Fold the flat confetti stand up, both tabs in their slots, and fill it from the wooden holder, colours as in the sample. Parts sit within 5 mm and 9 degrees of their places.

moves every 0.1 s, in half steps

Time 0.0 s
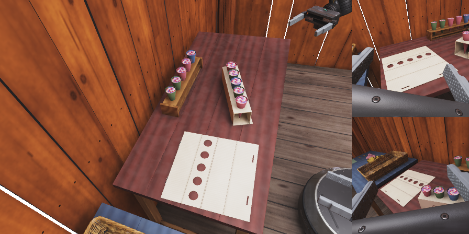C549 R604633464414507449449507586110e718654485 L580665321420507559557537573110e662629232

hold
B504500501
B513500505
B526500510
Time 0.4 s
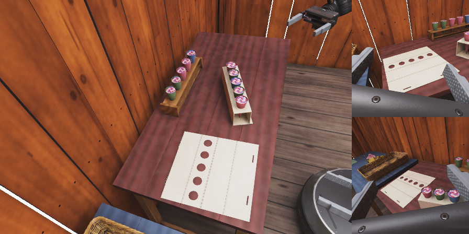C549 R601632463415506448448506585110e715654485 L578664320419507559557537574110e660629232

B538501515
B549501519
B556501521
B562501522
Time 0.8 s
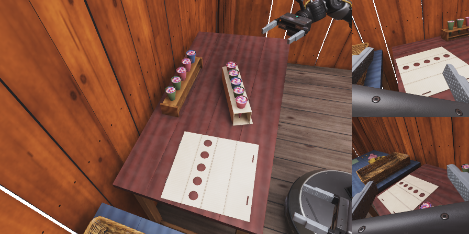C549 R573633454418507443444507582110e689654483 L558665310416507554552537577110e648629227

L501500498 B564501524
B562501524
B558501523
B552501520
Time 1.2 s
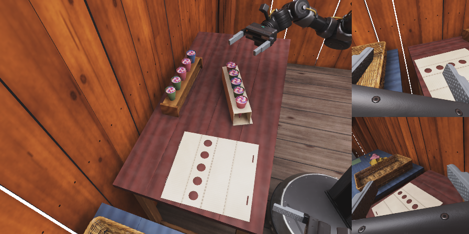C549 R540633442422507438438507578110e654654479 L536665297413507548547536580110e631629221

B543501516
B532501512
L506496502 B519500507
hold
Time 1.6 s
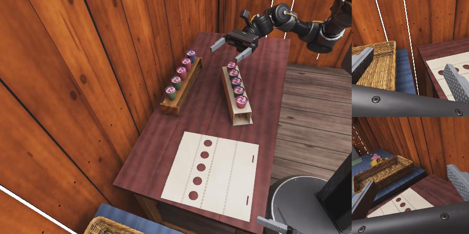C549 R526633435424507435435507576110e636654475 L526666290411507545545536582110e623629216

hold
hold
hold
hold
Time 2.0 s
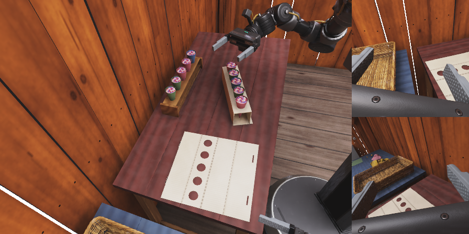C549 R528632436424507435436507576110e636654475 L528665291411507545544537582110e623629216

hold
hold
hold
hold
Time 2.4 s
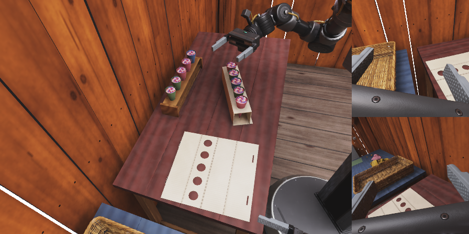C549 R527633436424507435436507576110e636654475 L527665290411507545544537582110e622629216

hold
R485518488497502490497 L496504505514498491496
R473538476492506482489 L493506512532498478489
R458560464486508471500 L488508519549496468500
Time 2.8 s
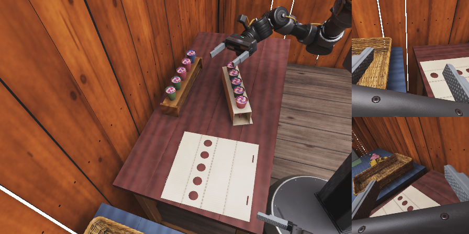C549 R523638432423511437439516577099e633655474 L526666292411509545546518587102e622630217

R447574453482510463490 L487508523563496460482
R441584449483512457500 L485512526570494454500
R440590444482512454490 L485512526573494451493
R446590442486512454500e429524461 L487512527573494451500
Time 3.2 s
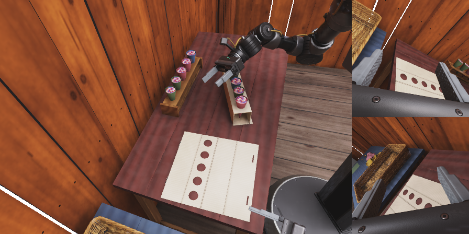C549 R511657421425528440455544578082e621661468 L523668298413514548538457582084e620632220

R450590437490514449490e422520458 L488512525574492450492
R455588435495514447500e415512464 L486510525571492451500
R459590430500514446488e409506464 L488512525571492451493
R469588427508516447500e403502457 L489512523572490449500
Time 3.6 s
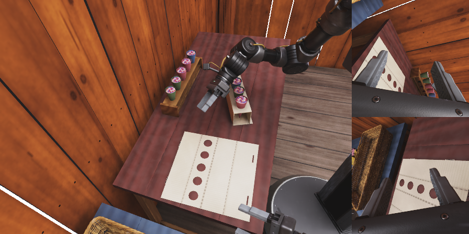C549 R501676406435554447484558580060e603664459 L520671303416519552509412546069e617635223

R477584422519518447489e397498444 L489512523572488449493
R492578417532520452500e396494426 L489512523570490448500
R508570415544524459500e392484421 L491512522570490448493
R521552425553528476497 L492512520567490449500
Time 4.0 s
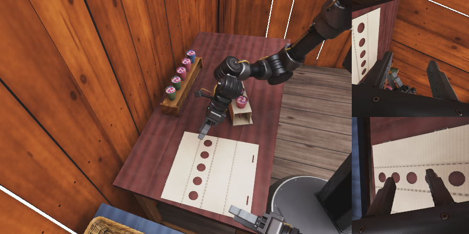C549 R501693388450583475514536592046e582663444 L518674308420522556470405495055e615638226

R530532435559528491500 L492512520567490451494e490510515
R533530444552522499500 L492508520561490453500
R530544456540516503500 L493508519558492456500
R523556475529510503500 L493510519558492456494
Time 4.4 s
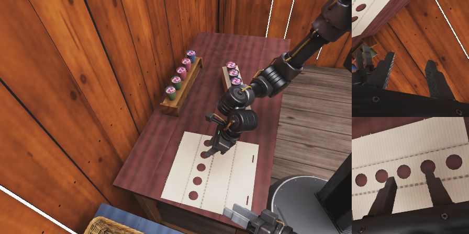C549 R507701377449585512529504596046e572662426 L516676312424521561444432453044e613640229

R510556491514504501500 L492512525562492451500
R504546500 L491512522566492447495
R504526501499500497500 L492510520568494447500
L495512519568494447497
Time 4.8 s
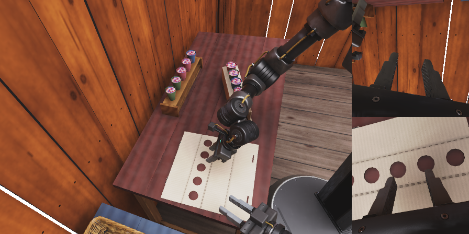C549 R508709376449585516530500595046e564656430 L514678317428518567431488429035e613645235

L494510521571494446500
L492512520571496446500
L492512520570498448500e497526535
L492512520568498447500
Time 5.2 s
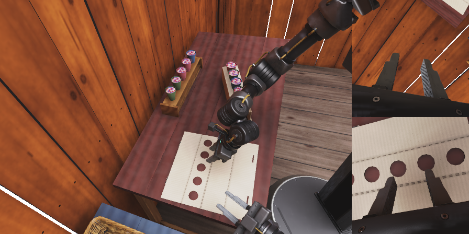C549 R508709376450585516530500595046e564656430 L512681322432509573441551438035e613651242

R500500500 L493512519570500448500
L493514517569500450500
L493518517567500451500
L494528515557500458500
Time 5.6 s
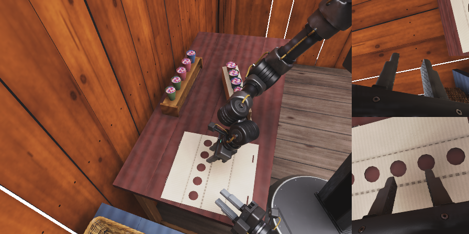C549 R508709376450585516530500595046e564656430 L511684325433496574468592476035e614658253

L497542507534498475500
L497542501513498490500
L500526500
L500506500
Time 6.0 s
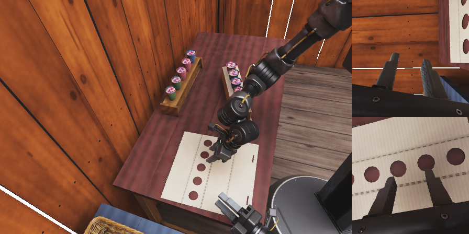C549 R508709376450585516530500595046e564656430 L510691326432494573475596486035e613661260

hold
hold
R483520504
R468542509
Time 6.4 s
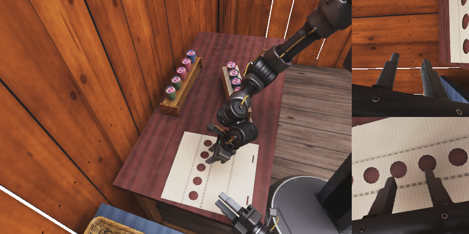C549 R506711377449585516530500595046e561654431 L511691326432494573475596485035e613661260

R457556517
R459558516
R474548511
R491534505
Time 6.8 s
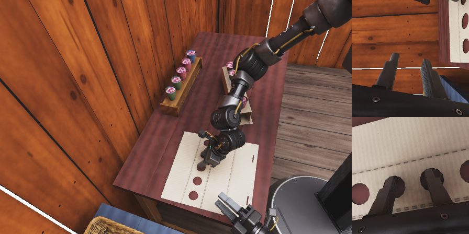C549 R499723379450585516530500595046e552645433 L510691326432494573475596485035e613661260

R500516500
hold
hold
R500504500500500500476
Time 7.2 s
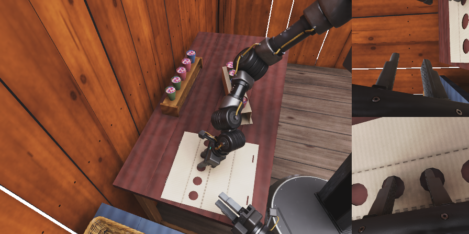C549 R499723379449585516530500595045e551645432 L511691326432494573475596485035e613661260

hold
hold
hold
hold
hold
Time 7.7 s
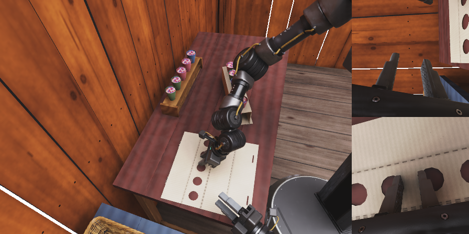C549 R499723379449584516530500595024e551645433 L511691326432494573475596485035e613661260

R489490496502492505500
R476476490504482512500
R467468487503472514500
R466472489501468513500
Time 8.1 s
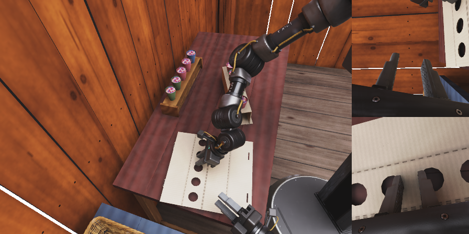C549 R494719377441580511518500598024e547640435 L510691326432494573475596485035e613661260

R468476489500466511500
R471478491500464511500
R479478494498462510500
R487480499498464510500
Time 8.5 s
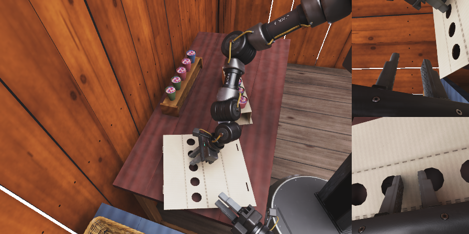C549 R488714375434575494491500600024e540629440 L510691326432494573475596485035e613661260

R497480503498464510500
R506480507498464510500e496468543
R516480513496464509500
R525482518494466509500 L500504500
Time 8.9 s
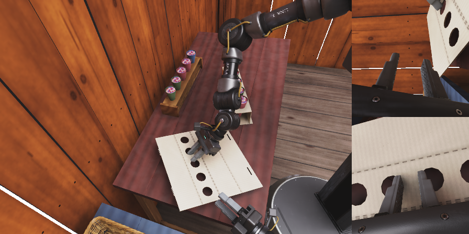C549 R489710377433570475465500594024e539621449 L510691326432494573475596485035e613661260

R529482520494468509500 L497522503
R529484518497474507500 L493544508
R519490512498486506500 L482554519
L470552531
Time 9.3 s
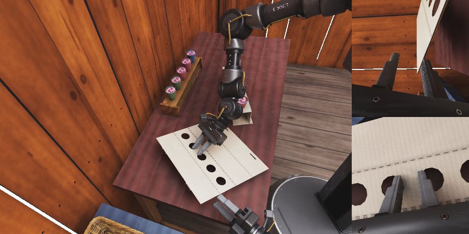C549 R495707381435565461448500586024e540618458 L509699328432494573475596485035e608661266

L459530544
L454508551
L455496549
L465496540
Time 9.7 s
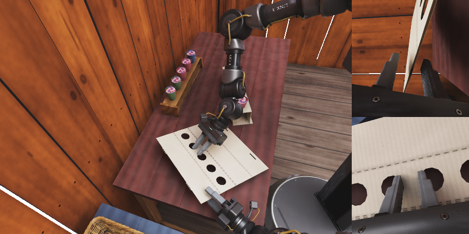C549 R495707381435565461448500586024e541618458 L499703338432493573475596485035e595657282

L481498521498500499500
R501500498 L493500506
hold
L501500498500500500465
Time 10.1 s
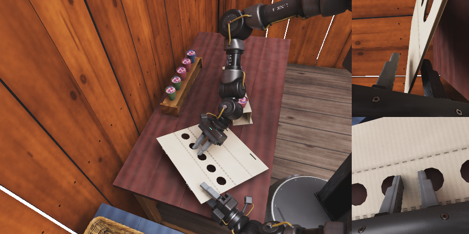C549 R495707381435565461448500586024e541618457 L497702340432494573475596485035e591655286

hold
hold
hold
R500500500500498500500
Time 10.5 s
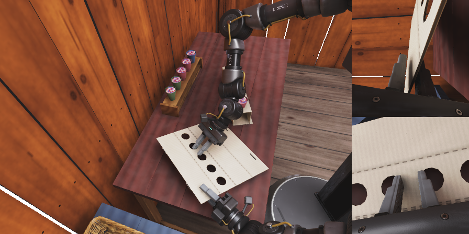C549 R495707381435565461448500586024e541618457 L497702340432494573475596485007e591655286

hold
hold
hold
R500500500500500500520
hold
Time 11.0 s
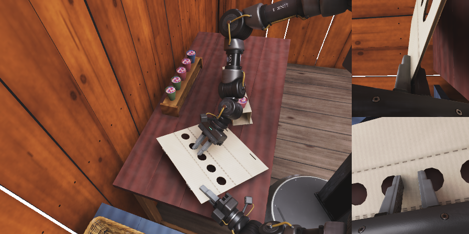C549 R495707381435565461448500585025e541618458 L497702340432494573475596485002e591655286

hold
hold
R505486504500498500500
R511464511501496498500
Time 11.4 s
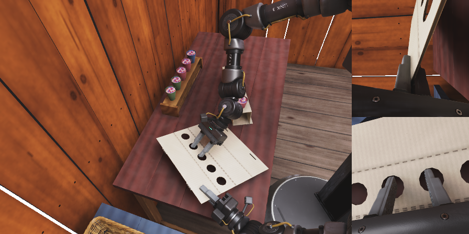C549 R495706381436565460447500585044e541617458 L497702340432494573475596485002e591655286

R510458523503482499496
R504472538503462499500e519460561
R501488552503446499492
R499494558503440497500e519464550
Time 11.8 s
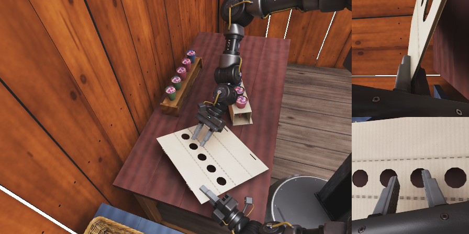C549 R496700388447567447428499570036e543609470 L497702340432494573475596485002e591654286

R499496558503440497497e518470542 L501500503499500502500
R499496556503440497500e506474522 L502500501499500504500
R502496559503440497497e497478507 L502500501494500509500
R508500561503440497500e493486497 L504500501493500512500
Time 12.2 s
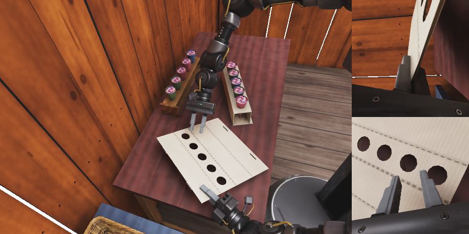C549 R496699401476569432405499532030e545603475 L497702341432493573472595483002e591655287

R523510572499442497500e494498493 L504498501490500513500
R544520580494446498500e504512500 L505498504490500515500
R563538581492452499500 L506498502490500515500
R573556570490460498500 L505498504490502515500
